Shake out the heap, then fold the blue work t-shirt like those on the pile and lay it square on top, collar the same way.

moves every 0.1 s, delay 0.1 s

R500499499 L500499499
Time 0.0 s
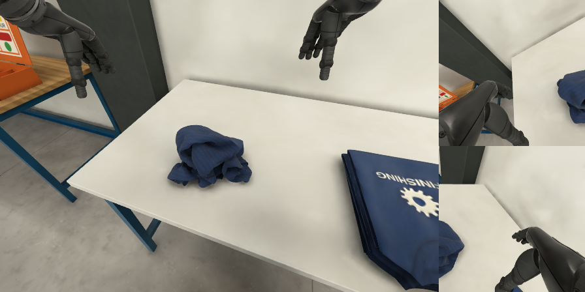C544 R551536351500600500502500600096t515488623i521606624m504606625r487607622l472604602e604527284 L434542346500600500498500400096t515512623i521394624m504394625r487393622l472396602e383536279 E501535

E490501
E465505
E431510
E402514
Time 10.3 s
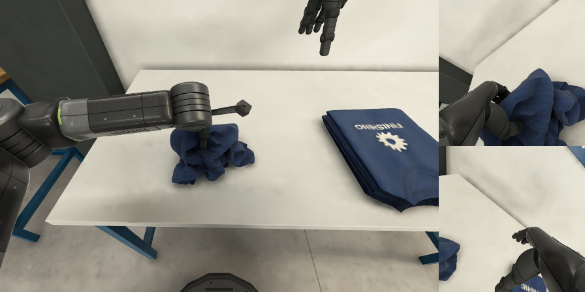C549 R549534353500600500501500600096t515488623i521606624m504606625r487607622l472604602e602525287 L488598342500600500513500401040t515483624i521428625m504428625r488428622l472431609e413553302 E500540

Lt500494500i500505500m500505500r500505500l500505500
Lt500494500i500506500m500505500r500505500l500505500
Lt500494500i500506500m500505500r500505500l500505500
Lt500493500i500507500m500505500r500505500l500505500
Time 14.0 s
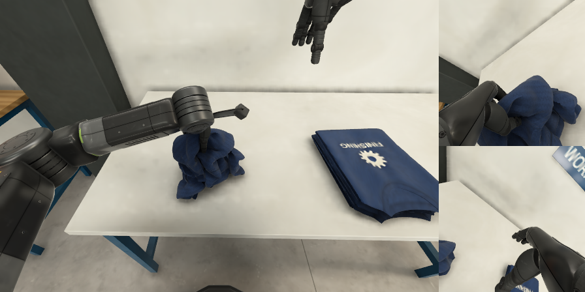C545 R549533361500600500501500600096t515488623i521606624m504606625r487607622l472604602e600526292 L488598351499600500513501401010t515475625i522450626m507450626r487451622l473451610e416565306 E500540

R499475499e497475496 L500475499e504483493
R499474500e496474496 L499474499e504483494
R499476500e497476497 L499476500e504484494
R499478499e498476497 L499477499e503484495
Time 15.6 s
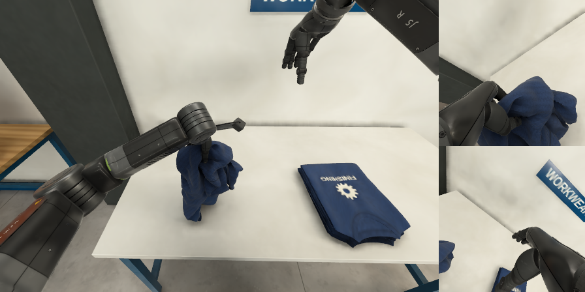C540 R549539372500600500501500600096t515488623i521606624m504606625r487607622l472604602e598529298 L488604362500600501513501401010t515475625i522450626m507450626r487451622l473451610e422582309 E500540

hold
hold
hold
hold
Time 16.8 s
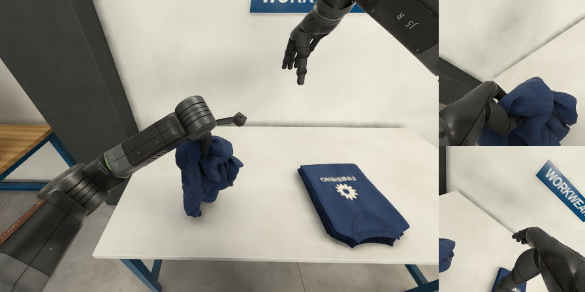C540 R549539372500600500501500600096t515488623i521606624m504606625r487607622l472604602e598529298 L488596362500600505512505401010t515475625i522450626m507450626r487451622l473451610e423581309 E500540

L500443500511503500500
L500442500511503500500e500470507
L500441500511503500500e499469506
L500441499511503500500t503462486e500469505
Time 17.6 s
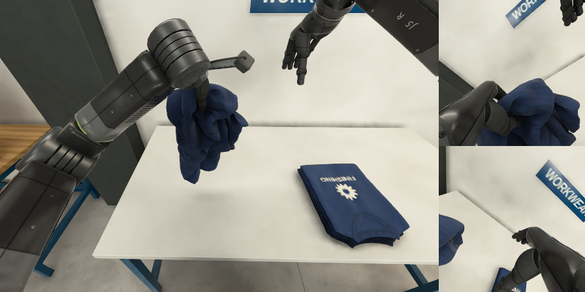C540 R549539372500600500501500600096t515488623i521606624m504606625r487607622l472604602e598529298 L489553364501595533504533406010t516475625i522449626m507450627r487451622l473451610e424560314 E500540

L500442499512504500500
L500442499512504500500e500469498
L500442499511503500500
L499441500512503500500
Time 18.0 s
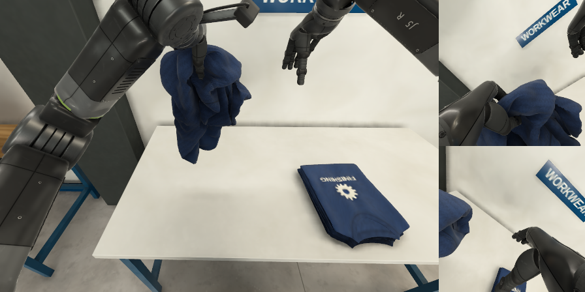C540 R549540372500600500501500600096t515488623i521606624m504606625r487607622l472604602e598529298 L490531364503589546499546411010t516475625i522449626m507450627r487451622l473451610e425548314 E500540

L500442499512503500500
L500442500512503500500
L500443499512503500500
L500445499511503500500
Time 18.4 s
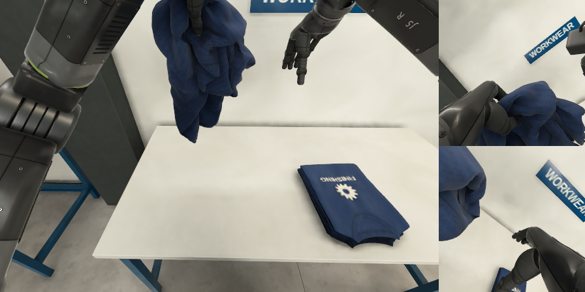C540 R549539372500600500501500600096t515488623i521606624m504606625r487607622l472604602e598529298 L490509365505581559496559419010t516474625i522449626m507450627r487451622l473451610e427536313 E500540

L499452499510503500500
L499460500509503499500e501481494
L499471499507502499500e499487495
L498480499e500492497
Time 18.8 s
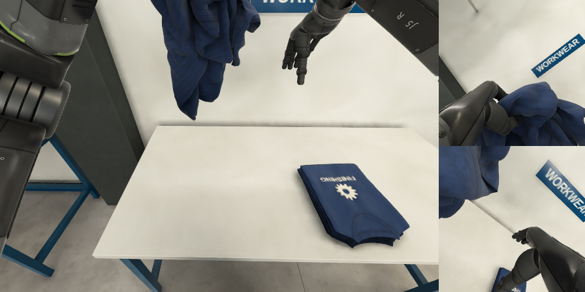C540 R549539372500600500501500600096t515488623i521606624m504606625r487607622l472604602e598529299 L490491366507574567493568427010t517474625i522449626m507450627r487451622l473451610e429528310 E500540

L499490498502501500500
hold
hold
hold
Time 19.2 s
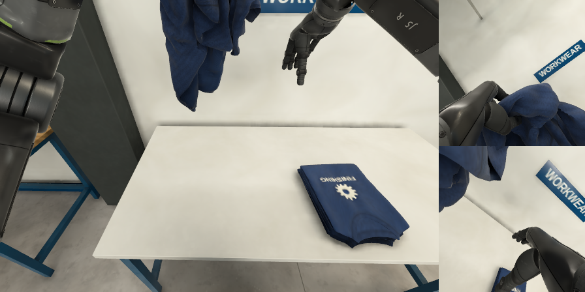C540 R549540372500600500501500600096t515488623i521606624m504606625r487607622l472604602e598529299 L490485366509570570492571430010t517474625i522449626m507450627r487451622l473451610e430525310 E500540

L499499498501499500500
hold
L499498498501500500500
L499498499
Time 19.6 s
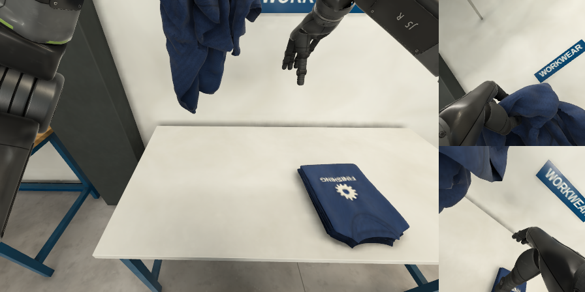C540 R549540372500600500501500600096t515488623i521606624m504606625r487607622l472604602e598529298 L490485366508570571492571430010t517474625i522449626m507450627r487451622l473451610e430525310 E500540

L498528499
L498576500
R498499499 L498602500e471571510
L498571500
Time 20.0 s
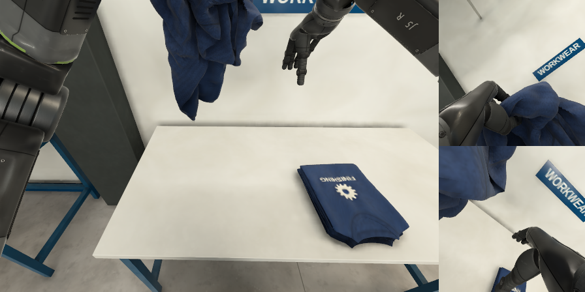C540 R549540372500600500501500600096t515488623i521606624m504606625r487607622l472604602e597529299 L490497367508570571492572431010t517474625i522449626m507450627r487451622l473451610e426534312 E500540

L498512498
L500440497
R501498496500500500500 L501397496e530429491
L502412494e525439489
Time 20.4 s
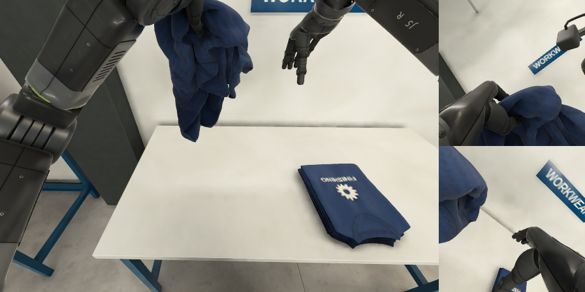C540 R549539372500600500501500600096t515488623i521606624m504606625r487607622l472604602e598529298 L490507367509570571492572431010t517474625i522449626m507450627r487451622l473451610e424541312 E500540

L501462496
L499537501
L496593504e472565511
L496597502
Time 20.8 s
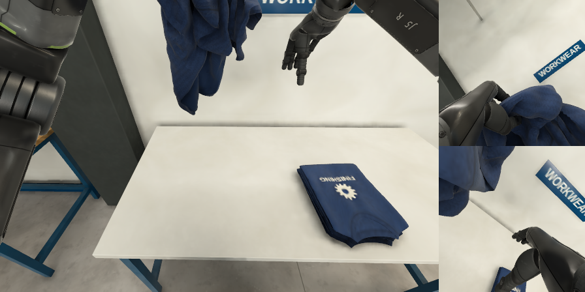C540 R549540372500600500501500600096t515488623i521606624m504606625r487607622l472604602e597529299 L490489367508570571492572431010t517474625i522449626m507450627r487451622l473451610e427529311 E500540

L497554499
L500481496
L501419495
L502395494e530428489
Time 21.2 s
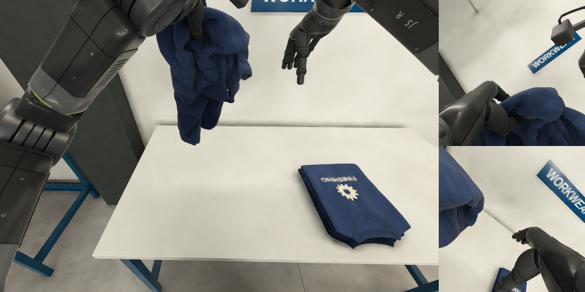C540 R549539372500600500501500600096t515488623i521606624m504606625r487607622l472604602e598529298 L490512367509570571492572431010t517474625i522449626m507450627r487451622l473451610e422544312 E500540

L502430495
L500493499
L497563503
L495602504e470571511
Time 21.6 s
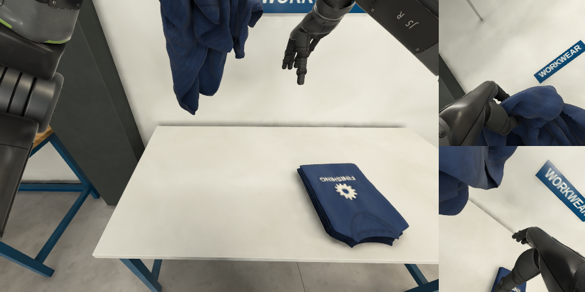C540 R549539372500600500501500600096t515488623i521606624m504606625r487607622l472604602e597529299 L491486366508570571492572431010t517474625i522449626m507450627r487451622l473451610e428526311 E500540

L496583501
L498529497
L501453495
L502401495
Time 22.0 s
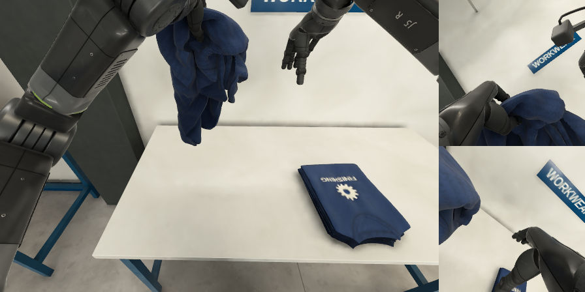C540 R549540372500600499501501600096t515488623i521606624m504606625r487607622l472604602e598529298 L490514367509570571492572431010t517474625i522449626m507450627r487451622l473451610e422546312 E500540

R502498497 L502405495e528434489
L501450496
hold
hold
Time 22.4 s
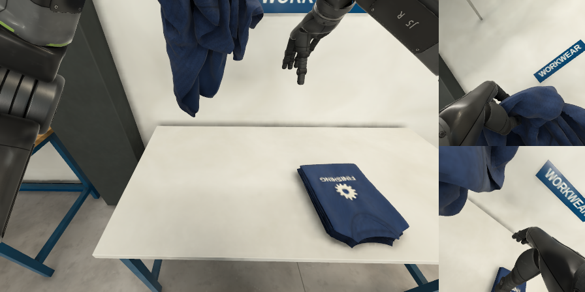C540 R549539372500600500501500600096t515488623i521606624m504606625r487607622l472604602e597529299 L490485366508570571492571431010t517474625i522449626m507450627r487451622l473451610e429525310 E500540

hold
hold
hold
L501497496
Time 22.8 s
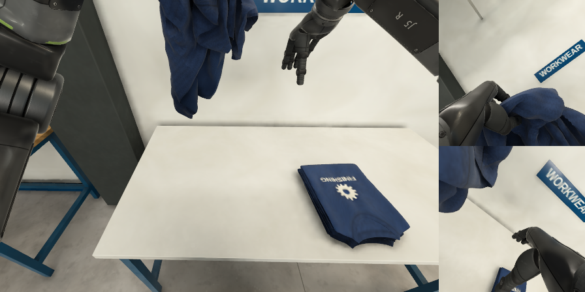C540 R549540372500600500501500600096t515488623i521606624m504606625r487607622l472604602e598529298 L490485367509570571492571430010t517474625i522449626m507450627r487451622l473451610e430526309 E500540

hold
hold
E500495
E500478
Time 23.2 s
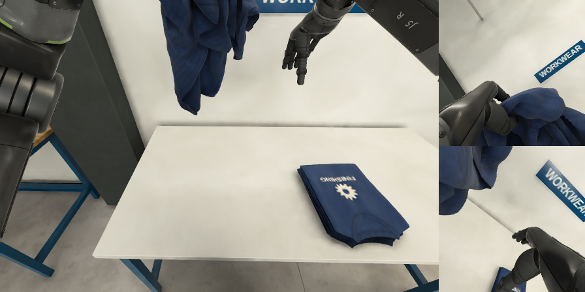C540 R549539372500600500501500600096t515488623i521606624m504606625r487607622l472604602e597529299 L490485366508570571492572431010t517474625i522449626m507450627r487451622l473451610e429525310 E500540

E500459
E500450
E500462
hold
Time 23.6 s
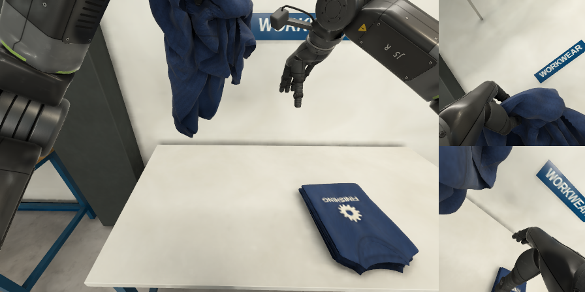C533 R549542371500600500501500600096t515488623i521606624m504606625r487607622l472604602e598532297 L490487365508570571492572431010t517474625i522449626m507450627r487451622l473451610e430528308 E500533

hold
hold
hold
hold
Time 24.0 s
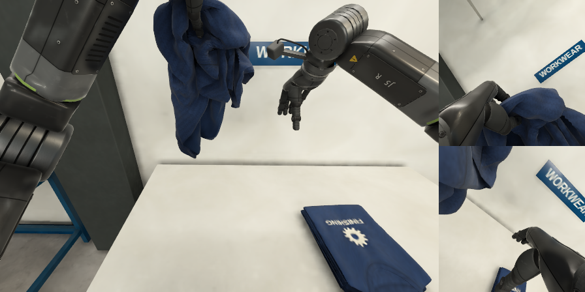C529 R549544371500600500501500600096t515488623i521606624m504606625r487607622l472604602e598533297 L490489365508570571492572431010t517474625i522449626m507450627r487451622l473451610e430530308 E500529

hold
hold
hold
hold
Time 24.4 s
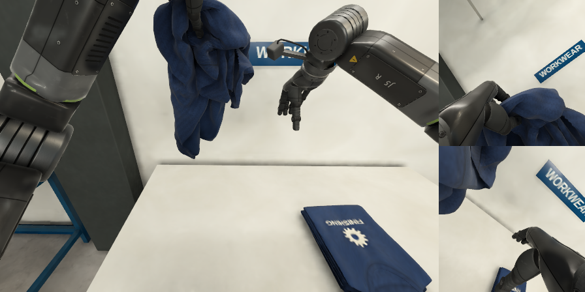C529 R549544371500600500501500600096t515488623i521606624m504606625r487607622l472604602e598533297 L490489365508570571492572431010t517474625i522449626m507450627r487451622l473451610e430530308 E500529

hold
hold
hold
hold
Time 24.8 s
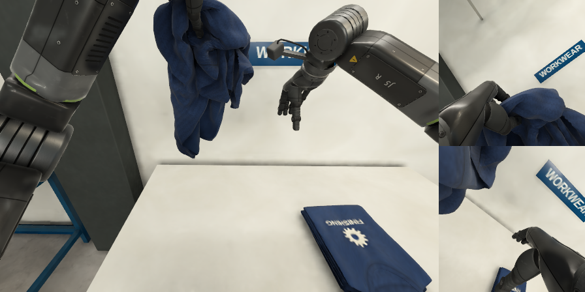C529 R549544371500600500501500600096t515488623i521606624m504606625r487607622l472604602e598533297 L490489365508570571492572431010t517474625i522449626m507450627r487451622l473451610e430530308 E500529

hold
hold
hold
hold
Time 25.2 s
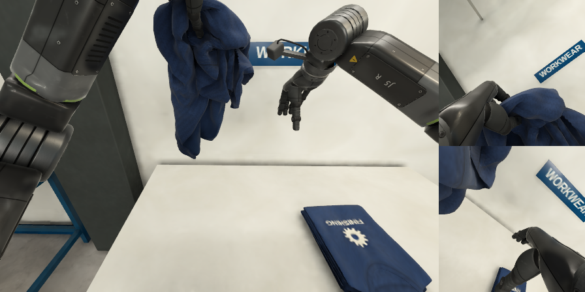C529 R549544371500600500501500600096t515488623i521606624m504606625r487607622l472604602e598533297 L490489365508570571492572431010t517474625i522449626m507450627r487451622l473451610e430530308 E500529

hold
hold
hold
hold
hold
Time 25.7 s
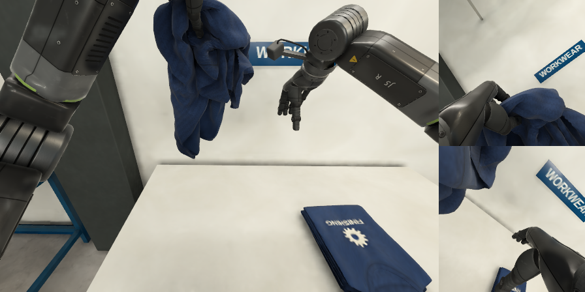C529 R549544371500600500501500600096t515488623i521606624m504606625r487607622l472604602e598533297 L490489365508570571492572431010t517474625i522449626m507450627r487451622l473451610e430530308 E500529

hold
R498501499500500502500
R497503499500500504500
R496506498500500508500
R495509498500500512500
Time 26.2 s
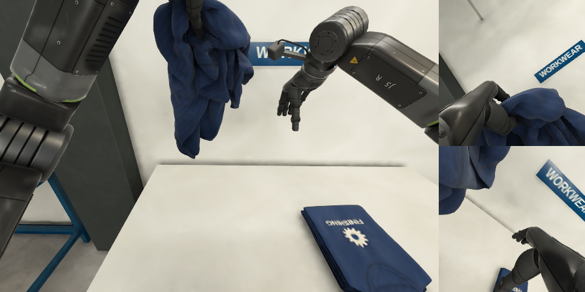C529 R548544371498600500501500600096t515488623i521606624m504606625r487607622l472604602e598534297 L490489365508570571492572431010t517474625i522449626m507450627r487451622l473451610e430530308 E500529

R494514499500500515500
R492517499500500518500
R491518499500500519500
R490518498500500520500
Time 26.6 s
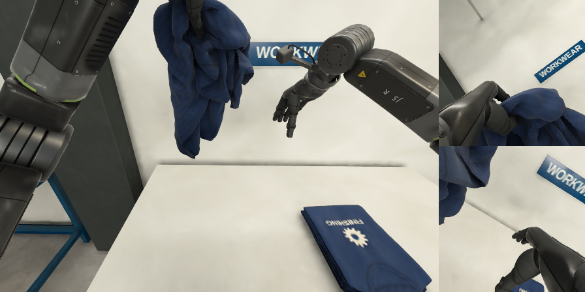C529 R546550371479598500501500600096t515488623i521606624m504606625r487607622l472604602e603541296 L490489365509570571492572431010t517474625i522449626m507450627r487451622l473451610e430530308 E500529

R490518498501500520500
R490519498500500521500
R491519499500500520500
R490519499500500520500
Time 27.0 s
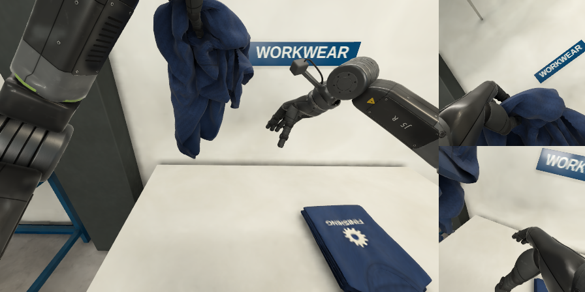C529 R541557371454589500501500600096t515488623i521606624m504606625r487607622l472604602e609551293 L490489365509570571492572431010t517474625i522449626m507450627r487451622l473451610e429530308 E500529

R490519499500500520500
R490519499500501520500
R490520498500500520500
R489520498500500520500
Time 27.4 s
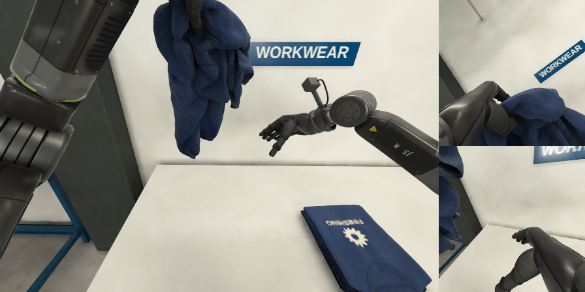C529 R537564371432573500501500600096t515488623i521606624m504606625r487607622l472604602e614562289 L490489365509570571492572431010t517474625i522449626m507450627r487451622l473451610e429530308 E500529

R489520498500500520500
R489520499500500520500
R489521499500500520500
R489521499500500520500
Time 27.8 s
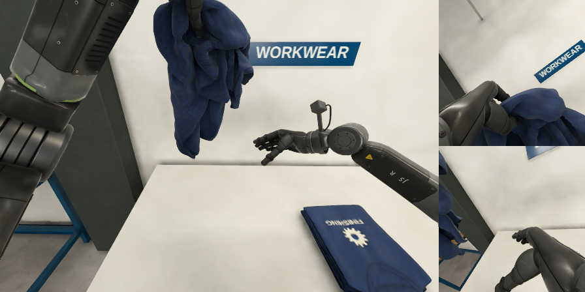C529 R532571371415553500501500600096t515488623i521606624m504606625r487607622l472604602e616573285 L490489365508570571492572431010t517474625i522449626m507450627r487451622l473451610e429530308 E500529

R486520498500501520500
R483518499500501520500
R476514499500500519500
R468511499500500519500
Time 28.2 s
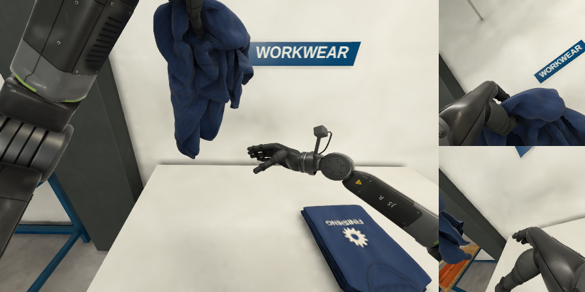C529 R527579371404528501501500600096t515488623i521606624m504606625r487607622l472604602e615585282 L490489365508570571492572431010t517474625i522449626m507450627r487451622l473451610e429530308 E500529

R458505499500500518500
R450501499500500517500e472522514
R445496499501500515500
R445493499500501513500
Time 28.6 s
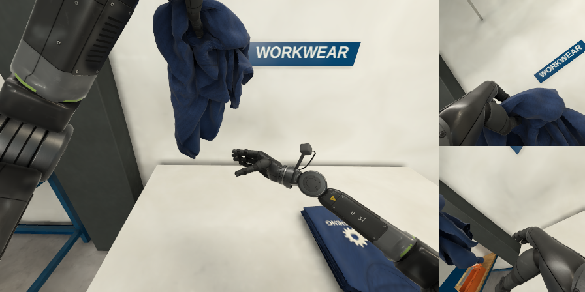C529 R512581371400504501501500600096t515488623i521606624m504606625r487607622l472604602e606596285 L490489365508570571492572431010t517474625i522449626m507450627r487451622l473451610e429530308 E500529

R454491498500500509500
R464491497500500505500e478501515
R473492498500500503500e473517507
R474492499500501503500
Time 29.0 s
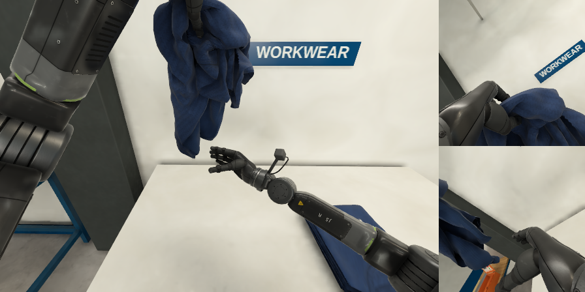C529 R494578371400490501501500600096t515488623i521606624m504606625r487607622l472604602e597596292 L490489365509570571492572431010t517474625i522449626m507450627r487451622l473451610e430530308 E500529

R472489500
R468487499
R473487499
R480491499
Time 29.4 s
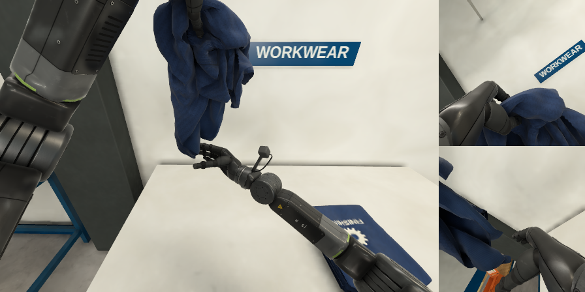C529 R483574371401488501501500600096t515488623i521606624m504606625r487607622l472604602e583605294 L490489365508570571492572431010t517474625i522449626m507450627r487451622l473451610e430530308 E500529

R490495499
hold
hold
hold
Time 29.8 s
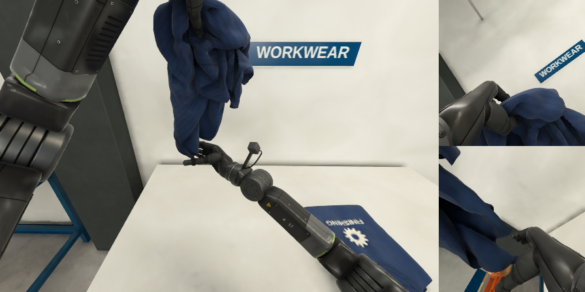C529 R478572372401488502502500600096t515488623i521606624m504606625r487607622l472604602e577607295 L490489365509570571492572431010t517474625i522449626m507450627r487451622l473451610e430530308 E500529

hold
hold
hold
R499498497
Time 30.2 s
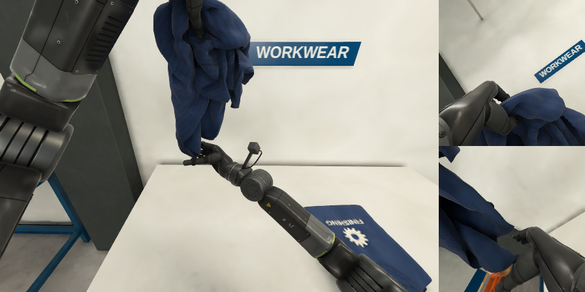C529 R478572372401488502502500600096t515488623i521606624m504606625r487607622l472604602e577607295 L490489365509570571492572431010t517474625i522449626m507450627r487451622l473451610e430530308 E500529

hold
hold
R500498499
hold
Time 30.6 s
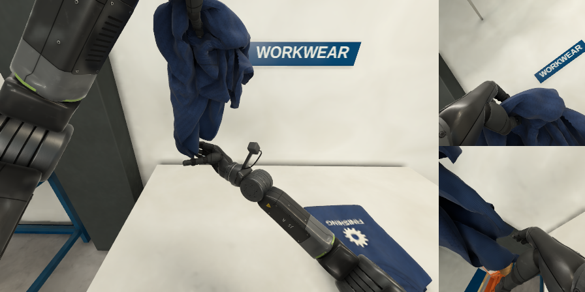C529 R478571371401488502502500600096t515488623i521606624m504606625r487607622l472604602e577608295 L490489365509570571492572431010t517474625i522449626m507450627r487451622l473451610e430530308 E500529

hold
hold
hold
hold
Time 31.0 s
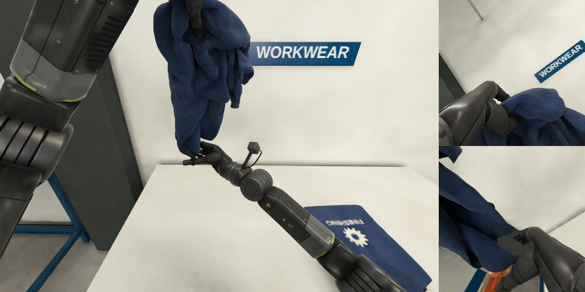C529 R478571371401488502502500600096t515488623i521606624m504606625r487607622l472604602e577608295 L490489365509570571492572431010t517474625i522449626m507450627r487451622l473451610e430530308 E500529

hold
hold
hold
hold
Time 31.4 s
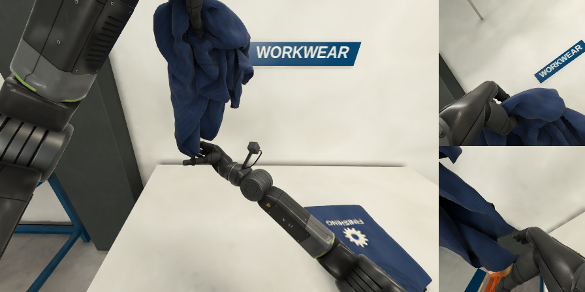C529 R478571371401488502502500600096t515488623i521606624m504606625r487607622l472604602e577608295 L490489365509570571492572431010t517474625i522449626m507450627r487451622l473451610e430530308 E500529

hold
R501495498t500505501i500495501m500495500r500495500l500497502
R503492497
R504489497t500504501i500495501m500495500r500495500l500497502
R504490497t500506500i500495500m500495500r500495500l500496502
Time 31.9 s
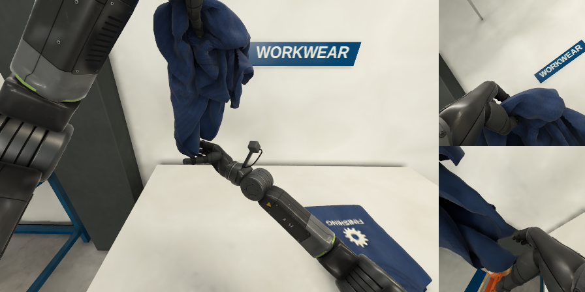C529 R478570371401488502502500600095t515492624i521601625m504602625r488602622l472602604e577607295 L490489365509570571492572431010t517474625i522449626m507450627r487451622l473451610e430530308 E500529

R502492498t500506500i500495500m500495500r500495500
Rt500505500i500496500m500495500r500495500l500497501
Rt500505500i500496500m500495500r500495500
Rt500505500i500495500m500495500r500495500
